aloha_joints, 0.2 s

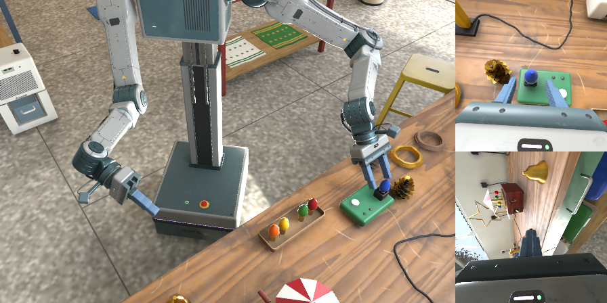R joints 38 -13 69 45 -74 29, 756 65 1011, 35 83 -43, -17 -39 -90, 0. L joints -3 65 102 -148 71 61, 530 657 972, 43 44 -79, 71 -70 0, 56. Torso joints 812. Camera 1265 336 1782, -69 -11 -72, -15 99 0
[-0.059, 1.134, 1.774, -2.582, 1.240, 1.071, 0.51, 0.667, -0.233, 1.206, 0.794, -1.294, 0.503, 0.00, 0.812]

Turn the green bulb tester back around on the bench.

[-0.122, 1.316, 1.869, -2.459, 1.242, 1.202, 0.51, 0.668, -0.232, 1.204, 0.794, -1.293, 0.503, 0.00, 0.812]
